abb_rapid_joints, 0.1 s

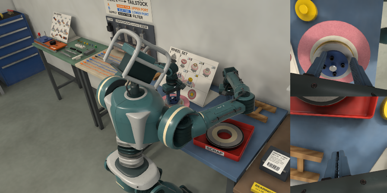R joints 91 25 -97 69 90 -82 19, 582 -155 93, 7 -2 -100, -42 90 -5, 4. L joints 88 33 -83 118 92 -96 -24, 363 85 142, 0 0 -100, -94 34 0, 54. Torso joints 369. Base. Camera -505 -693 1007, 53 63 -57, 70 -70 -13
T_ROB_R: MoveAbsJ [91.3,25.2,-97.0,69.4,89.5,-82.4,19.1], vmax, fine, tool0;
T_ROB_R: g_MoveTo 4.2;
T_ROB_L: MoveAbsJ [88.5,33.0,-83.4,118.4,91.8,-95.5,-24.1], vmax, fine, tool0;
T_ROB_L: g_MoveTo 54.0;
Set_torso [368.9];
Set_base [0.0,0.0,0.0];

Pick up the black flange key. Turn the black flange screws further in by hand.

T_ROB_R: MoveAbsJ [92.5,27.3,-97.4,75.3,87.2,-82.1,14.2], vmax, fine, tool0;
T_ROB_R: g_MoveTo 0.0;
T_ROB_L: MoveAbsJ [88.7,35.4,-83.5,114.3,92.0,-95.7,-30.5], vmax, fine, tool0;
T_ROB_L: g_MoveTo 54.5;
